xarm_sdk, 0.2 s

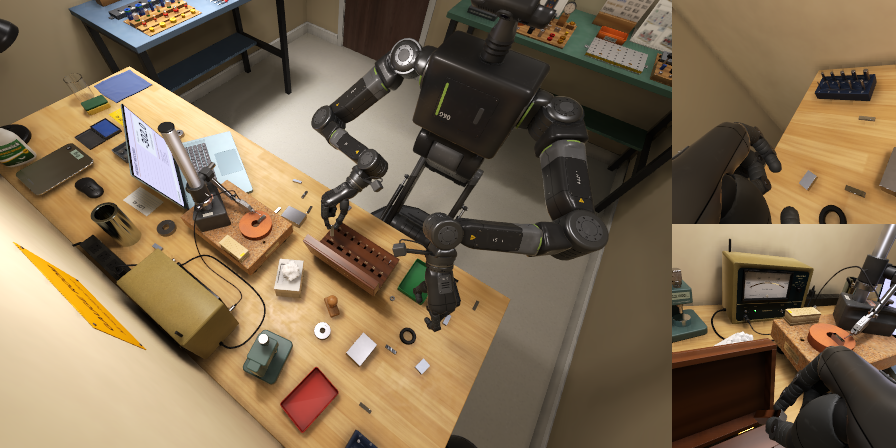R 494 -150 892, 43 22 -88, 70 -69 17, 0, tips 17 36 124, 16 56 125, 6 44 67, -10 42 60, -21 41 53. L 594 199 956, 14 -3 -99, -65 -76 -7, 22, tips 16 -20 106, 17 -71 108, 6 -43 74, -10 -40 66, -21 -39 60. Base. Camera 926 139 1712, -45 -29 -84, -59 80 4
right.set_servo_cartesian([493.7, -149.5, 891.5, 169.3, -26.8, 50.1])
right.set_gripper_position(0)
right.move_thumb(16.7, 36.4, 124.2)
right.move_index(16.2, 56.5, 125.3)
right.move_middle(6.3, 44.2, 66.9)
right.move_ring(-9.6, 41.7, 59.6)
right.move_little(-21.2, 40.7, 53.5)
left.set_servo_cartesian([593.7, 198.8, 955.7, -176.0, -7.0, -41.2])
left.set_gripper_position(194)
left.move_thumb(16.4, -20.4, 106.1)
left.move_index(16.7, -71.5, 107.6)
left.move_middle(6.2, -43.0, 74.0)
left.move_ring(-10.0, -40.0, 66.1)
left.move_little(-21.5, -38.9, 59.7)
base.move(0.0, 0.0, 0.0)

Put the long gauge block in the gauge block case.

right.set_servo_cartesian([494.2, -116.4, 886.2, 171.1, -19.9, 56.9])
right.move_thumb(17.7, 41.9, 122.5)
right.move_index(17.0, 52.0, 123.6)
right.move_middle(6.2, 44.1, 66.6)
right.move_ring(-9.7, 42.0, 59.8)
right.move_little(-20.8, 40.7, 53.5)
left.set_servo_cartesian([611.0, 242.9, 918.1, -175.9, -8.8, -31.9])
left.set_gripper_position(192)
left.move_thumb(16.7, -21.3, 106.1)
left.move_index(16.8, -72.2, 107.5)
left.move_middle(6.2, -42.9, 74.1)
left.move_ring(-10.0, -40.1, 66.4)
left.move_little(-21.2, -38.8, 60.0)
base.move(-0.1, 0.0, 0.0)
